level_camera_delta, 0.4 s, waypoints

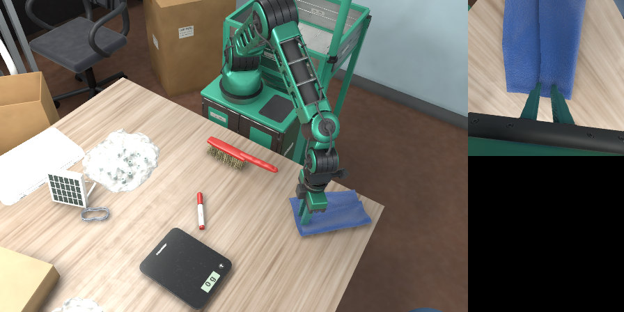R 270 1026 676, 0 100 0, 14 0 -99, 22. Camera 1046, 4 74 67, 100 -5 0

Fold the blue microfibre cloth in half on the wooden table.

R500501502500500500484
